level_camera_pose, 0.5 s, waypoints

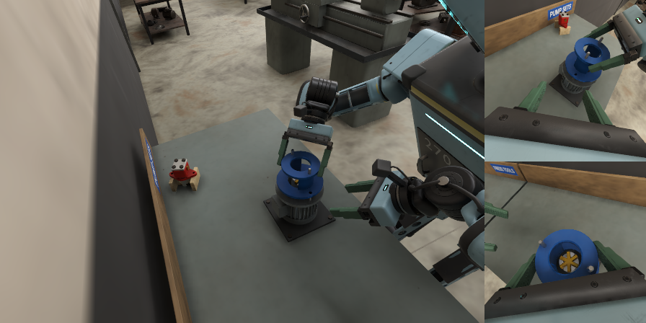R 100 505 491, -35 70 -63, -88 0 48, 103. L 177 486 357, -60 64 48, 63 0 78, 70. Base. Camera 715, -8 69 72, 99 11 0
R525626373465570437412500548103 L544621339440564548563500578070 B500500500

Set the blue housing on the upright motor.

R525631373465569437413500549093 B499500500
